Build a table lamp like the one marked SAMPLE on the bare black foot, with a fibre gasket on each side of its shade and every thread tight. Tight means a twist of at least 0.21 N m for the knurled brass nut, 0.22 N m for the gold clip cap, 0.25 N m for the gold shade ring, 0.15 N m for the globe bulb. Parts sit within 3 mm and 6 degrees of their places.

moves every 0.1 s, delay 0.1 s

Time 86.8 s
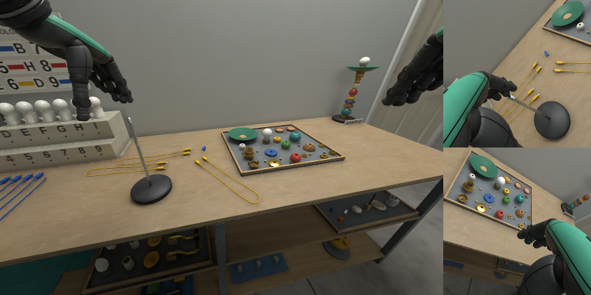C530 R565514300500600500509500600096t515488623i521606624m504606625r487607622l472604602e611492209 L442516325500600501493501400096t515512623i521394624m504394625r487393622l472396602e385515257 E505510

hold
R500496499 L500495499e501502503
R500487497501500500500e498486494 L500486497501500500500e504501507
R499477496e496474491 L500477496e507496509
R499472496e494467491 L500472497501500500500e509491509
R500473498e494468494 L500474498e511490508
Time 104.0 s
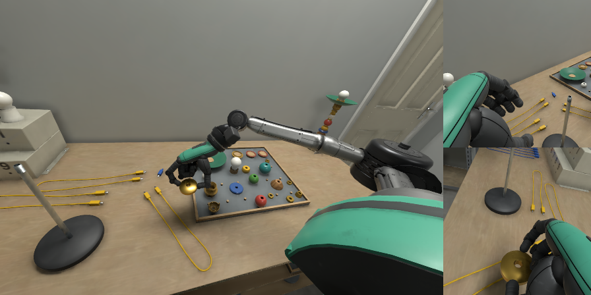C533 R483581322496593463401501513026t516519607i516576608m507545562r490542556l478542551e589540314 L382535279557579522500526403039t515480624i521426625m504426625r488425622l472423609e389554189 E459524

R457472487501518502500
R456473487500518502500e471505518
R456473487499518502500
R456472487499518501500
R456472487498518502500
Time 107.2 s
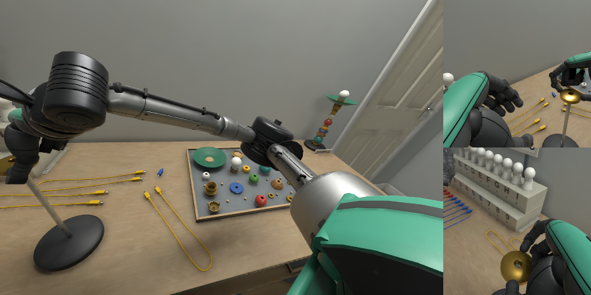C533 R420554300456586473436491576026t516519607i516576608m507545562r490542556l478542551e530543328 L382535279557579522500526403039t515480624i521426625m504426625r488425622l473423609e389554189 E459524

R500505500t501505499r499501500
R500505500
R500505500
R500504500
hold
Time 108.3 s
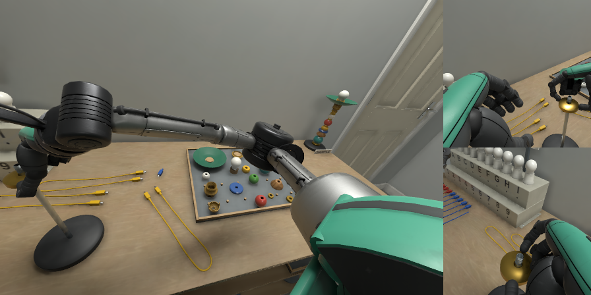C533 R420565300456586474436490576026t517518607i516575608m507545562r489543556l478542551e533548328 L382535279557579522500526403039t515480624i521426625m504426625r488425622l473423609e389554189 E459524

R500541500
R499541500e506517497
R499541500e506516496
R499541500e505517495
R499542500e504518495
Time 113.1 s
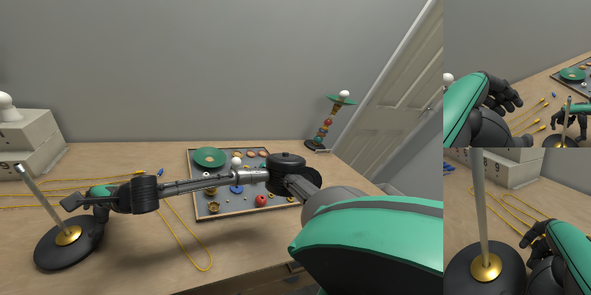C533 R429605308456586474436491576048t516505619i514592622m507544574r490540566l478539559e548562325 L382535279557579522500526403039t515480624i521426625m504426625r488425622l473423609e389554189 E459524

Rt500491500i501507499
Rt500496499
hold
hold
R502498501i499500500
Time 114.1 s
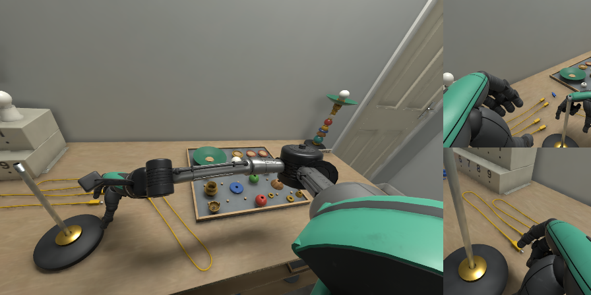C534 R440594314456586474437491577051t515501624i515590625m507544574r490540566l478539559e560553326 L382535279557579522500526403039t515480624i521426625m504426625r488425622l472423609e389554189 E459524

R545484526500500498500t500501500i500499500
R547492527t500504500i500493500m500500499r500500499
R547497527499500498500t500502500i500499500m499500500r499500500
R547500527t500505500i500496500
R547500528500500498500t499500500i500503500
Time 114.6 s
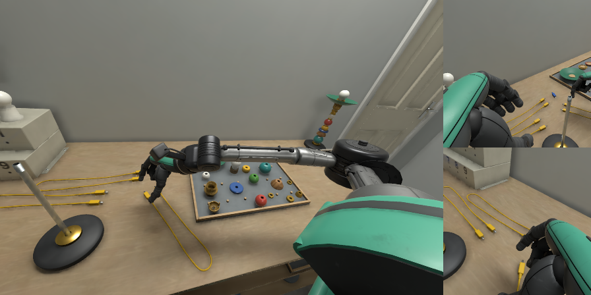C534 R465589328458587474437493577044t515506624i515586625m506544574r490540566l478539559e585542317 L382535279557579522500526403039t515480624i521426625m504426625r488425622l473423609e389554189 E459524

R547500528t500499500
R547500528500500498500t500499500r501500500
R547500527m501500500
R547500527499499498500
R547500527e517490478
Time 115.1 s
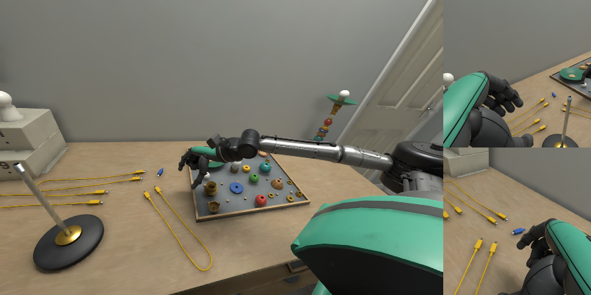C534 R488589342460588475437494578045t515505624i515588626m506544574r490540566l478539559e599534306 L382535279557579522500526403039t515480624i521426625m504426625r488425622l472423609e389554189 E459524

R546500527e514494480
R546500527500500499500e512496482
R547500527500500498500
R547499528500500498500
R547500528
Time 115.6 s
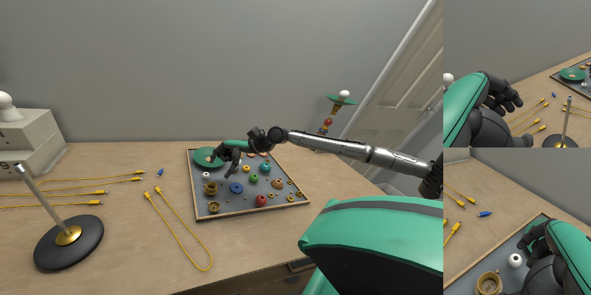C534 R514589357463589474438496578045t515505624i515588626m507544574r490540566l478539559e607531295 L382535279557579522500526403039t515480624i521426625m504426625r488425622l473423609e389554189 E459524

R546500528500500498500
R547500528
R547499528
R547500527500500498500
R546503528
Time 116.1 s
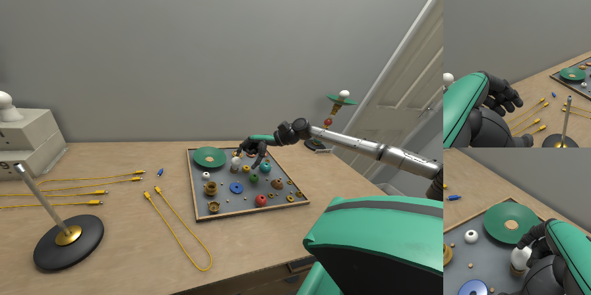C534 R539589371465590474438498578045t515505624i515588626m507544574r490540566l478539559e608531292 L382535279557579522500526403039t515480624i521426625m504426625r488425622l472423609e389554189 E459524

R546506528
R545511527500501499500
R543515526500501498500
R534518521
R524518515
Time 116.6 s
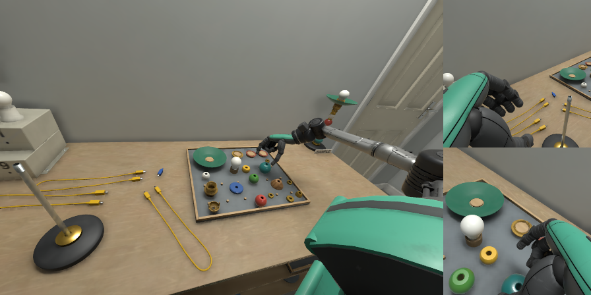C534 R563595386467591474438500579045t515505624i515588626m507544574r490540566l478539559e604534299 L382535279557579522500526403039t515480624i521426625m504426625r488425622l472423609e389554189 E459524

R513512507
hold
hold
R500499500
hold
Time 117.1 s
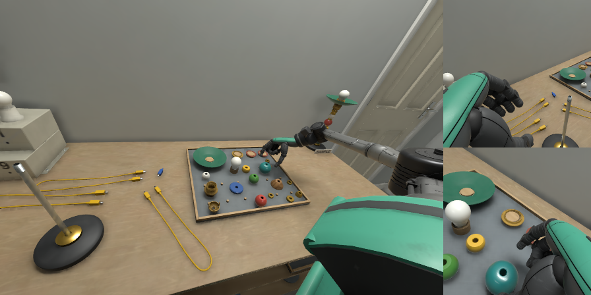C533 R568599388468591474438500579045t515505624i515588626m507544574r490540566l478539559e601536303 L382535279557579522500526403039t515480624i521426625m504426625r488425622l472423609e389554189 E459524

R500501500
R499507497
R498514494
R498517493
R499517494
R499514496
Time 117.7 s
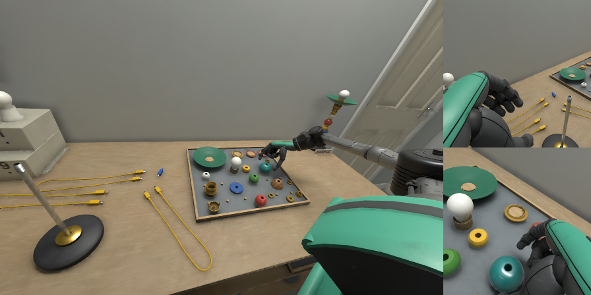C534 R568604386468591474438500579045t515505624i515588626m507544574r490540566l478539559e601536302 L382535279557579522500526403039t515480624i521426625m504426625r488425622l473423609e389554189 E459524

R499510498
R500505500
R500502500
hold
hold
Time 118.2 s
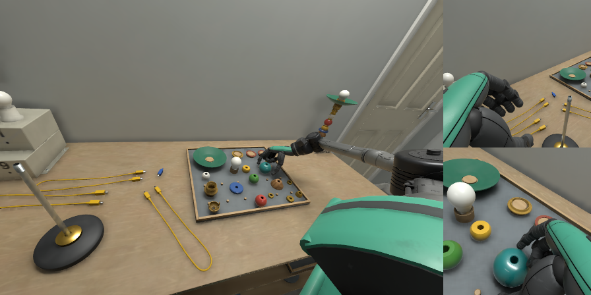C534 R567609385468591474438500579045t515505624i515588626m507544574r490540566l478539559e601536303 L382535279557579522500526403039t515480624i521426625m504426625r488425622l472423609e389554189 E459524

Rt500502500i500498500
Rt500505500i500496500
Ri500496500
Rt500504500i500496500
Rt500504500i500495500
Rt500504500
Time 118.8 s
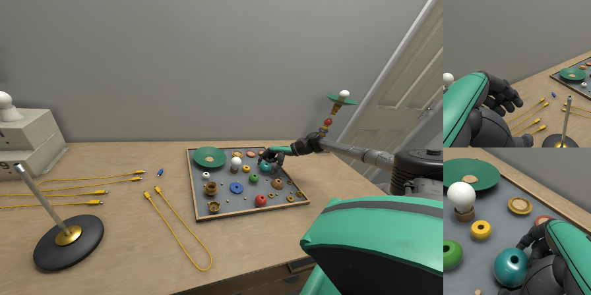C534 R567609385468591474438500579037t515511624i515583626m507544574r490540566l478539559e601536303 L382535279557579522500526403039t515480624i521426625m504426625r488425622l472423609e389554189 E459524

Ri500495500
Rt500503500i500495500
Rt500503500i500501500
Rt500499500i500499500
Rt501505499i501493499m500500499r500500499
Rt501511499i501487499m500500497r500500497l501500497
Rt501515498i502485498
Rm500500497r500500497
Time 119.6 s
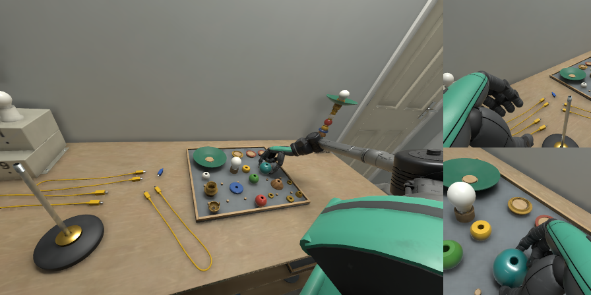C534 R567609385468591474438500579031t515515624i515577625m507544572r490540564l479539558e601536303 L382535279557579522500526403039t515480624i521426625m504426625r488425622l473423609e389554189 E459524

Rt500516498i501485498m500500497r500500497l500500498
Rt501516498m500500497l500500498
Rm500500497r500500497l500501498
Rm500500497r500500497l501501498
hold
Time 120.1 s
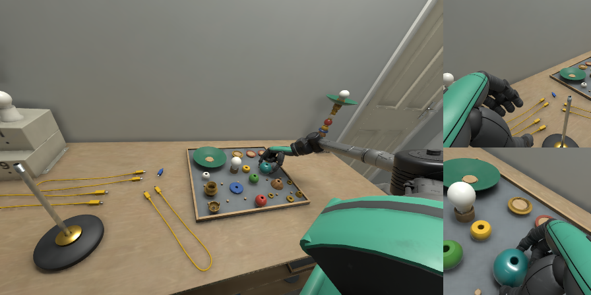C534 R567609385468591474438500579030t515515624i515577626m507544568r491540560l479540555e601536303 L382535279557579522500526403039t515480624i521426625m504426625r488425622l472423609e389554189 E459524

Rm500500497r499501498l500501498
hold
hold
R500497500m500501498r500501499l500501498
R500486500
R499473499
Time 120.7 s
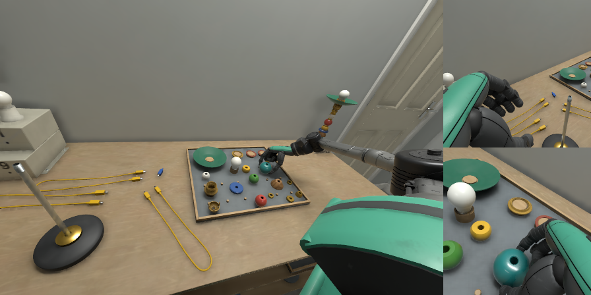C534 R567606385468591474438500579031t515515624i515577626m507545563r490541557l478542551e602536302 L382535279557579521500526403039t515480624i521426625m504426625r488425622l473423609e389554189 E459524

R497459497t501515498i502484497r500501499
R494449495e510495487
R493445495500500499500e509498486
R492445495e506497490
R492446495
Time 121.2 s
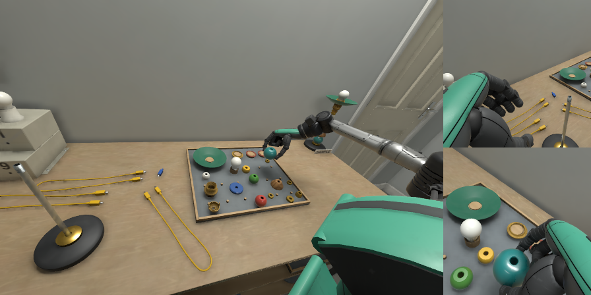C533 R564581384468591475439500579031t515515624i515577625m507545563r490542556l478542551e606534296 L382535279557579522500526403039t515480624i521426625m504426625r488425622l473423609e389554189 E459524

R491447494
R486448491500499500500
R481451488
R473457483
R466465479
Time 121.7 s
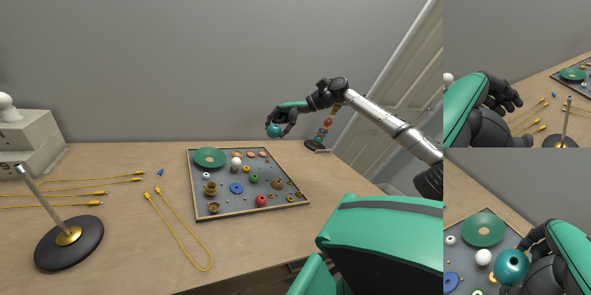C533 R554555378468591475438500579031t515515624i515577625m507545563r490542556l478542551e607531295 L382535279557579522500526403039t515480624i521426625m504426625r488425622l473423609e389554189 E459524

R460477476
R456486474
R454493473
R453496472
R453498472500499500500
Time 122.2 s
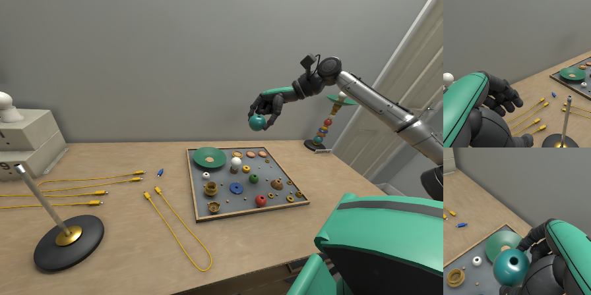C533 R531548365468591475438500579031t515515624i515577625m507545563r490542556l478542551e607530293 L382535279557579522500526403039t515480624i521426625m504426625r488425622l472423609e389554189 E459524

R453497472
R454498473
R454498473
R454497473
R453497472
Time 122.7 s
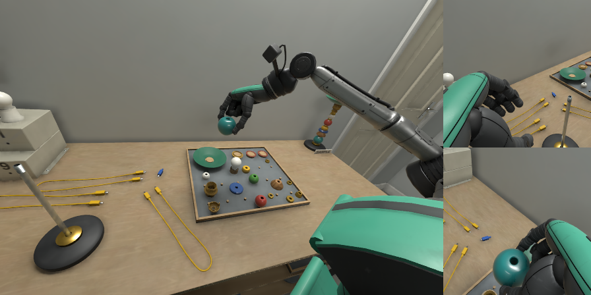C533 R505547350468591474437500578031t515515624i515577625m507545563r490542556l478542551e603531300 L382535279557579522500526403039t515480624i521426625m504426625r488425622l472423609e389554189 E459524

R453497472
R454498473500500500500
R454498473
R453497473
R453497473e461504529
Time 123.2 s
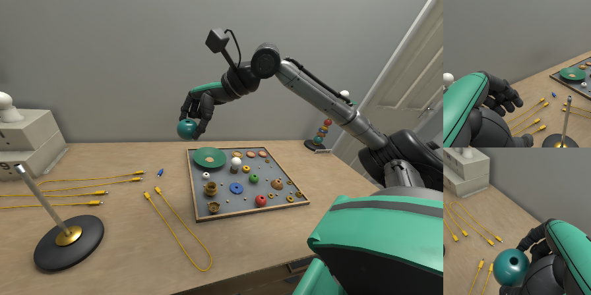C533 R482546337469591474437500578031t515515624i515577625m507545563r490542556l478542551e592534312 L382535279557579522500526403039t515480624i521426625m504426625r488425622l473423609e389554189 E459524

R453497472
R453497472
R454498472
R454497473500499501500
R453497473
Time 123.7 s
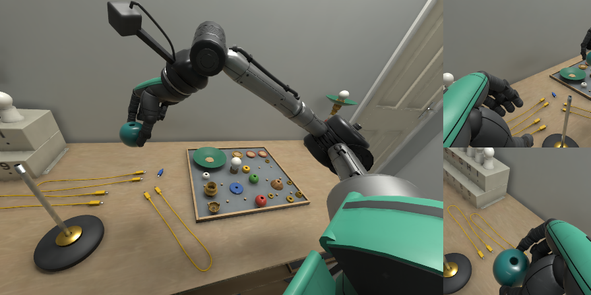C533 R454545321469591473436501577031t515515624i515577625m507545563r490542556l478542551e562536328 L382535279557579522500526403039t515480624i521426625m504426625r488425622l473423609e389554189 E459524

R453497473e447495509
R453497472e447491504
R454497472
R455496473
R462498478
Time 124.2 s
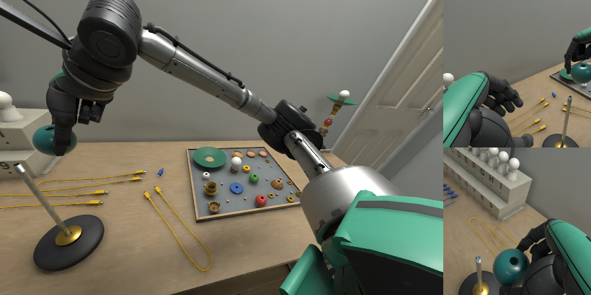C534 R431543307469591473436501577031t515515624i515577625m507545563r490542556l478542551e539533330 L382535279557579522500526403039t515480624i521426625m504426625r488425622l473423609e389554189 E459524

R471498483
R485498491
R496499497
R501500500
hold
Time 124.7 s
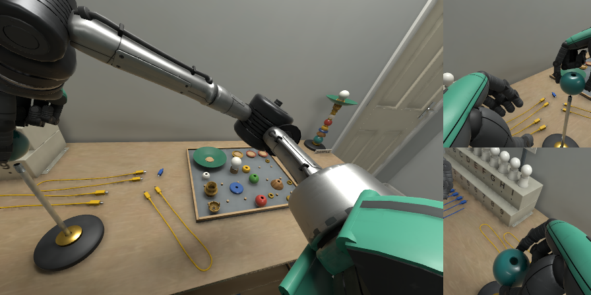C534 R421543301468591474436500577031t515515624i515577625m507545563r490542556l478542551e525531327 L382535279557579522500526403039t515480624i521426625m504426625r488425622l472423609e389554189 E459524

hold
R500502500
R500504500
R501505500
R501505500
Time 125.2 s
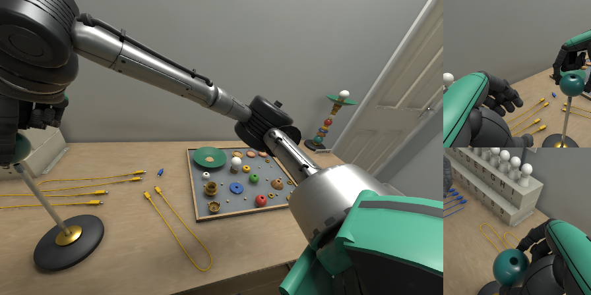C533 R421544302468591473436500577031t515515624i515577625m507545563r490542556l478542551e525532327 L382535279557579522500526403039t515480624i521426625m504426625r488425622l473423609e389554189 E459524

R501505500
R501505500
R501505500
R500505500
R500505500
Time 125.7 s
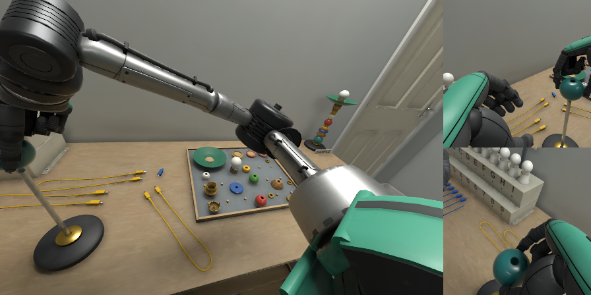C533 R421548302468591473436500577031t515515624i515577625m507545563r490542556l478542551e526534328 L382535279557579522500526403039t515480624i521426625m504426625r488425622l473423609e389554189 E459524

R500505500
R501505500
R501505500e501499500
R500504500e501498500
hold
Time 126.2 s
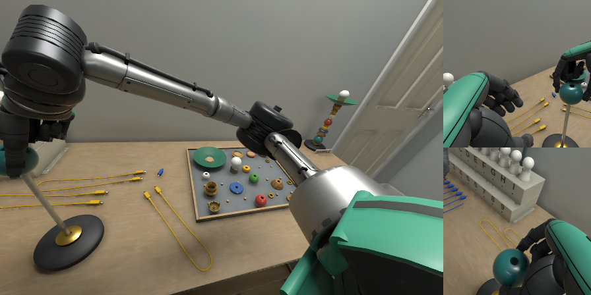C533 R421551302468591473436500577031t515515624i515577625m507545563r490542556l478542551e526534328 L382535279557579522500526403039t515480624i521426625m504426625r488425622l472423609e389554189 E459524

R501500500
hold
hold
R500514500
R500529500
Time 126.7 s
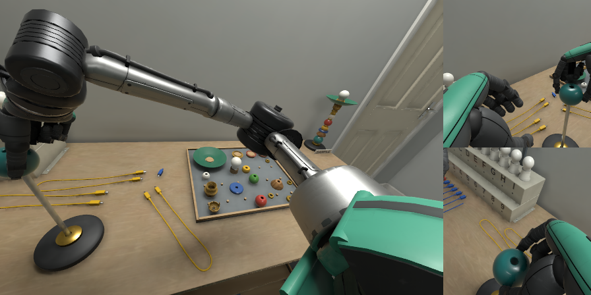C533 R421552302468591474436500577031t515515624i515577625m507545563r490542556l478542551e527534328 L382535279557579522500526403039t515480624i521426625m504426625r488425622l473423609e389554189 E459524

R500540501
R500543501
R500545501e507518500
R500545500t502516498i501486498r500501500e508517500
R500545501
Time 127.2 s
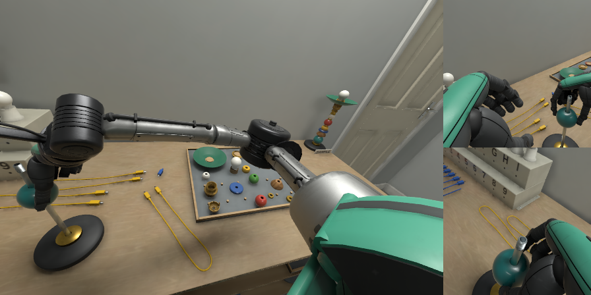C533 R421576302469591474436500577031t515514624i515576625m507545563r490542556l478542551e530546328 L382535279557579522500526403039t515480624i521426625m504426625r488425622l473423609e389554189 E459524

R500545501
R500545501
R500542501
R500533501e502512497
R500523501
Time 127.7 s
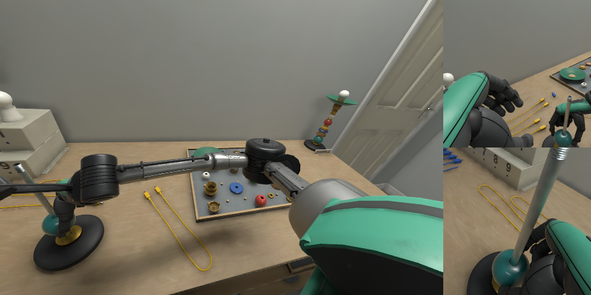C533 R421598302469591474436500576031t516514625i515576625m507545563r490543556l478542551e532555326 L382535279557579522500526403039t515480624i521426625m504426625r488425622l472423609e389554189 E459524

R500511501
Rt500517498i502487498
hold
hold
Rt500516498i501489499
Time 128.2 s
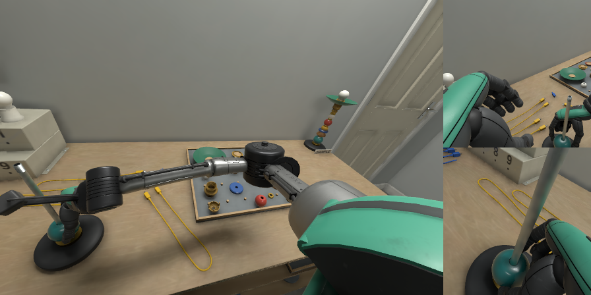C533 R421602302469591474436500577032t516514625i515576625m507545563r490543556l478542551e532557326 L382535279557579522500526403039t515480624i521426625m504426625r488425622l473423609e389554189 E459524

Rt499507500i500500501m500500502
Rt499496502i499515502m500499505r500499502l500499501
Rt500483501i500523500m500498508r500498506
Rt501479499i500525497m500499509r500498508l501497505
Rt500481497i500516496l501498508
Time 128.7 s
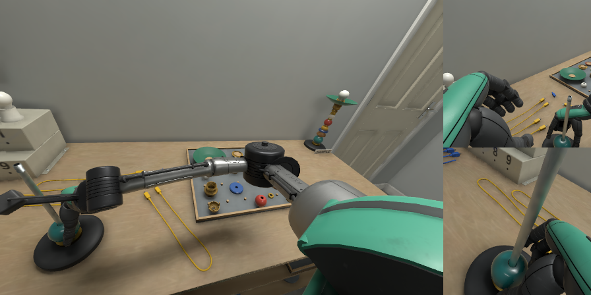C534 R421602302469591474436500577057t515499626i515598626m507543571r490541561l478540552e532557326 L382535279557579522500526403039t515480624i521426625m504426625r488425622l473423609e389554189 E459524

Rt500489497r500499505
Ri500503499r500500502
Rr500500501
R506496504t500507501i500494502
R516490513t500513501i500489502
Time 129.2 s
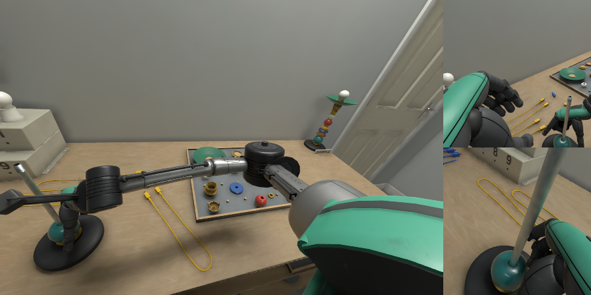C533 R422602302469591474436500577071t515488623i515606624m507543574r490540566l479539559e532557326 L382535279557579522500526403039t515480624i521426625m504426625r488425622l473423609e389554189 E459524

R528486521t500514500i500488501
R539486524500498500500t500512495i500489497e545485505
R547491523500496500500t500511488i500490491e554483502
R550497519500495499500t500512484i500488484
R551502517500495499500t500510487i501489485
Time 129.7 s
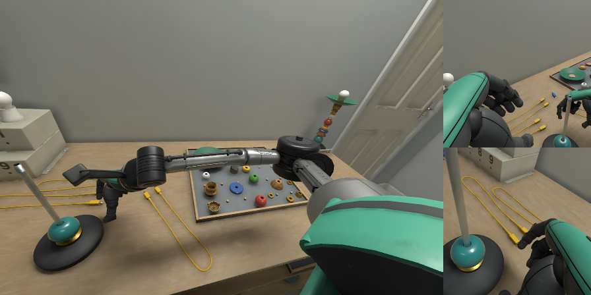C534 R443596314470591473433500574036t516512614i515583617m507543574r490540566l479539559e558550327 L382535279557579522500526403039t515480624i521426625m504426625r488425622l472423609e389554189 E459524

R552502516500494499500t501509493i502490491
R552503516500494499500t500503497i501497497
R552503516500494500500t501505499i501496500
R552503516500494500500t500501500i500499500
R552502516500494499500t500503500i500496499m500500498r500500498l500500499
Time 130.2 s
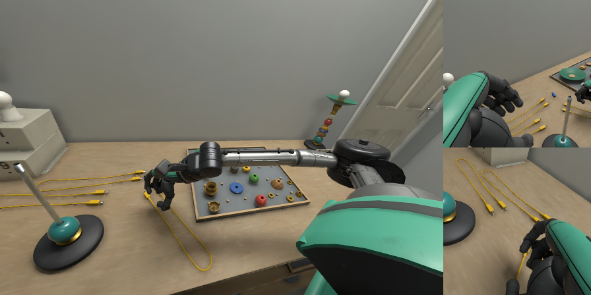C534 R471597322473592471426499567022t517521606i517573608m507543574r490540566l479539559e587542316 L382535279557579522500526403039t515480624i521426625m504426625r488425622l473423609e389554189 E459524

R551503516499494499500t500502500i500498500m500500501r499500500l500500501
R551503516499494500500t500500499i500497500m499500500l500499500
R551503516499494500500t500499500i500500501m500500501r500500501l500500501
R551502516500493499500t500501500i500499500e525488469
R551502516500493500500t500501500i500501500
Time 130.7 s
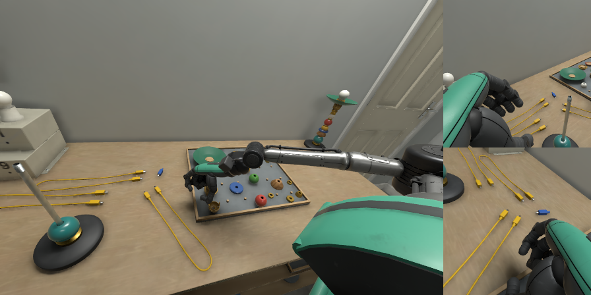C534 R496599330476592468420500560020t516522606i517571608m506543574r490540566l479539560e601534302 L382535279557579522500526403039t515480624i521426625m504426625r488425622l473423609e389554189 E459524

R551502516499494500500
R552503516499494500500
R551502517500493500500
R551502517500493500500
R551502516500494500500
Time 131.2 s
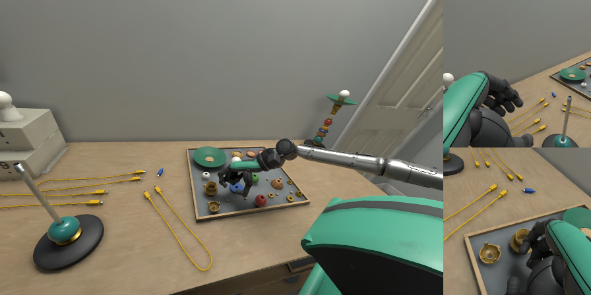C534 R527600340480592466413500550020t516523606i517571608m507543574r490540566l479539560e611530287 L382535279557579522500526403039t515480624i521426625m504426625r488425622l472423609e389554189 E459524

R551503516500494500500e505506490
R551503517499494500500
R551505517499494500500
R551509517500494500500
R545510515500495500500
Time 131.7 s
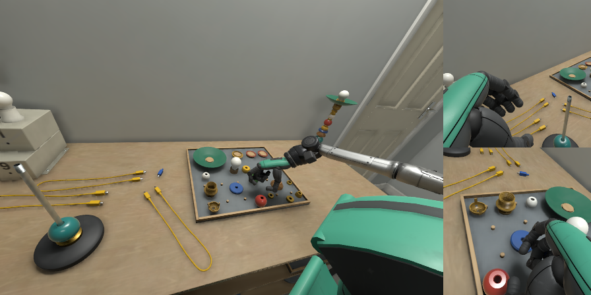C533 R555603348483592463409500541020t516523606i517571608m507543574r490540566l479539560e612533285 L382535279557579522500526403039t515480624i521426625m504426625r488425622l473423609e389554189 E459524

R535511512500496499500
R522509508
R510505503
R502501500500499500500
hold
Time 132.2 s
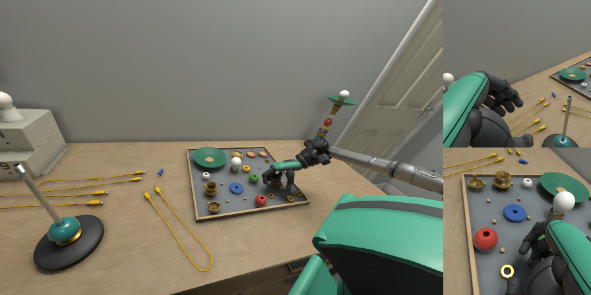C533 R566607352485592463407500537020t516523606i517571608m507543574r490540566l479539560e610534288 L382535279557579522500526403039t515480624i521426625m504426625r488425622l473423609e389554189 E459524

hold
R498509497
R496518495
R496520496
R498515498
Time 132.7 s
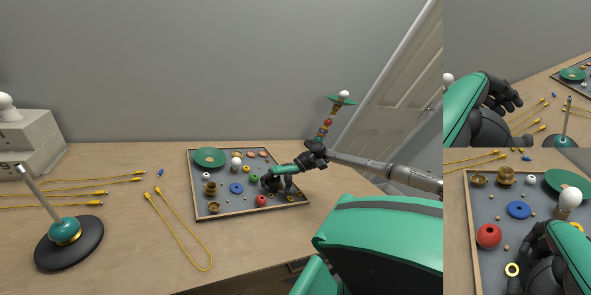C533 R564613350485591462407500536020t516523606i517571608m507543574r490540566l479539560e610535289 L382535279557579522500526403039t515480624i521426625m504426625r488425622l472423609e389554189 E459524

R500508499
hold
hold
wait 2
R500502500500501500500t500502500i500497500
R500504500t501504500i501495500
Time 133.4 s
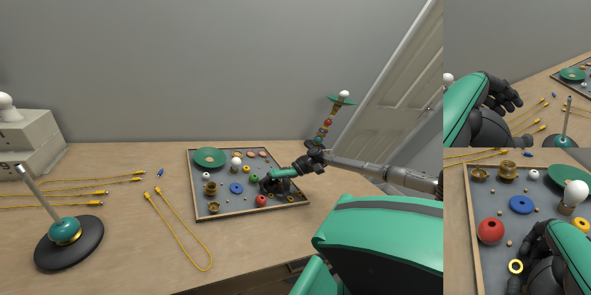C533 R564615350485592462407500537020t516523606i517571608m507543574r490540566l479539560e610535290 L382535279557579522500526403039t515480624i521426625m504426625r488425622l473423609e389554189 E459524

R500503500
Rt501503500i501495500
Rt500502500i500495500
Rt500502500i500495500
Rt500502500i500495500
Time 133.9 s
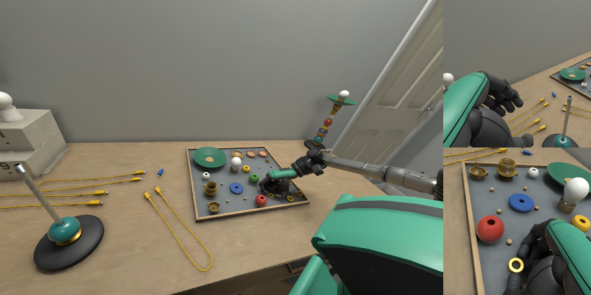C533 R564616350485591463407500537011t517528606i518563608m507543574r490540566l479539560e609535290 L382535279557579522500526403039t515480624i521426625m504426625r488425622l473423609e389554189 E459524

Rt500503500i500495500
Rt500500499i500499499
Rt500502499i500497498m500500499r500500499l500500498
Rt501504498i501496497m500500497r500500497l501500497
hold
Rt500505498i501494497m500500497r500500497l501501497
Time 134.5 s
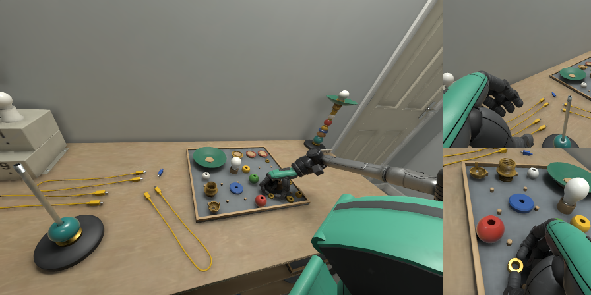C533 R564616350485592463407500537008t518530606i518562608m507543572r490540564l479539558e609535290 L382535279557579522500526403039t515480624i521426625m504426625r488425622l473423609e389554189 E459524

R500498499m500500497r500500497
R499488498m500500497l500500498
R497475497500501500500m500500497r500500497l500500498
R490463495
R481457491500502500500m500500497r500501497l500501498
